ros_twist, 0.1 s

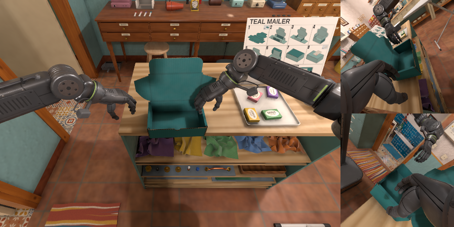R 523 -139 927, 0 0 -100, -19 98 0, 42, tips 13 12 104, 17 67 105, 3 67 106, -11 67 102, -23 68 92. L 479 155 955, 3 -4 -100, -49 87 -5, 41, tips 12 -12 104, 18 -66 106, 3 -66 105, -11 -67 102, -23 -68 92. Base. Head 0 50. Camera 132 0 1375, 64 0 -77, 0 -100 0

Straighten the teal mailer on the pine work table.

right_twist: {linear: {x: -0.005, y: 0.017, z: -0.001}, angular: {x: 0.00, y: 0.00, z: 0.16}}
right_gripper: {position: 0.042}
right_thumb: {thumb_x: 0.000, thumb_y: 0.000, thumb_z: 0.000}
right_index: {index_x: 0.000, index_y: 0.000, index_z: 0.000}
right_middle: {middle_x: 0.000, middle_y: 0.000, middle_z: 0.000}
right_ring: {ring_x: 0.000, ring_y: 0.000, ring_z: 0.000}
right_little: {little_x: 0.000, little_y: 0.000, little_z: 0.000}
left_twist: {linear: {x: -0.037, y: 0.075, z: 0.043}, angular: {x: -0.03, y: 0.00, z: 0.57}}
left_gripper: {position: 0.041}
left_thumb: {thumb_x: 0.000, thumb_y: 0.000, thumb_z: 0.000}
left_index: {index_x: 0.000, index_y: 0.000, index_z: 0.000}
left_middle: {middle_x: 0.000, middle_y: 0.000, middle_z: 0.000}
left_ring: {ring_x: 0.000, ring_y: 0.000, ring_z: 0.000}
left_little: {little_x: 0.000, little_y: 0.000, little_z: 0.000}
cmd_vel: {linear: {x: 0.000, y: 0.000}, angular: {z: 0.00}}
head: {pan: 0.00, tilt: 0.00}
